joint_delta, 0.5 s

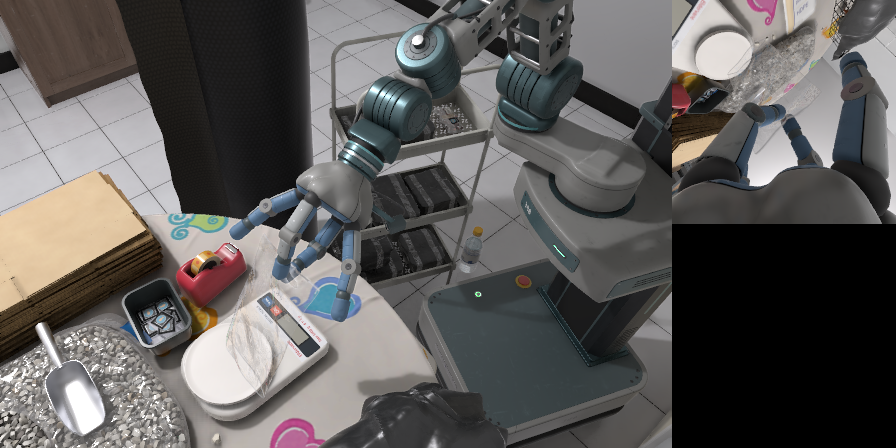R joints 61 -83 17 105 -8 -1 -5, 673 114 262, 73 43 -53, 45 27 85, 0, tips 0 -10 160, 97 0 156, 0 7 158, -97 0 156. Torso joints 514. Camera 726 522 824, -19 -62 -76, -96 29 -1

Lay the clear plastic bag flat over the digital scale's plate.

R471577614342458534482500t500512494i500500500m500488494r500500500
